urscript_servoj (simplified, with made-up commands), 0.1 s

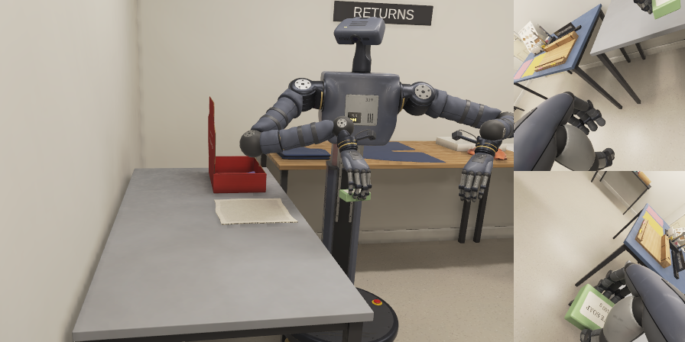R joints 55 35 -68 126 35 -87 58, 459 -55 163, 0 0 -100, 94 34 0, 50, tips 15 9 125, 21 74 125, 4 74 125, -13 74 121, -27 70 110. L joints 35 74 -40 118 78 -56 -3, 470 285 172, 0 0 -100, -76 64 0, 34, tips 15 -22 124, 21 -71 125, 4 -72 125, -12 -72 122, -28 -73 109. Torso joints 732. Base. Camera 1855 -351 586, -97 -2 -25, -3 100 3
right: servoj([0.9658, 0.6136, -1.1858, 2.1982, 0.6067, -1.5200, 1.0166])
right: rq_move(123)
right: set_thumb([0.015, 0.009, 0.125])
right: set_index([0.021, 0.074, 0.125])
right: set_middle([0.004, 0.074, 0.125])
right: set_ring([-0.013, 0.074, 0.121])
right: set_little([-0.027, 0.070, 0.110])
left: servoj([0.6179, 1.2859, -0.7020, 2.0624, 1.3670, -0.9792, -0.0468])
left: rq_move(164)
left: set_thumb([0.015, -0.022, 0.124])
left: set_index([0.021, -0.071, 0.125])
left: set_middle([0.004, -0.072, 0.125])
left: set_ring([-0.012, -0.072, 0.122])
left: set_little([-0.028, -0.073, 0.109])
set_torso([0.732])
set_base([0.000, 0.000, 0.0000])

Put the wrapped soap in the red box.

right: servoj([0.9665, 0.6130, -1.1853, 2.1956, 0.6084, -1.5197, 1.0152])
right: rq_move(162)
right: set_thumb([0.016, 0.029, 0.122])
right: set_index([0.021, 0.063, 0.123])
right: set_middle([0.004, 0.069, 0.124])
right: set_ring([-0.013, 0.071, 0.121])
right: set_little([-0.027, 0.069, 0.109])
left: servoj([0.6191, 1.2830, -0.7025, 2.0594, 1.3671, -0.9811, -0.0483])
left: set_index([0.021, -0.072, 0.125])
left: set_ring([-0.013, -0.071, 0.122])
left: set_little([-0.028, -0.073, 0.110])
set_base([-0.058, 0.000, 0.0056])
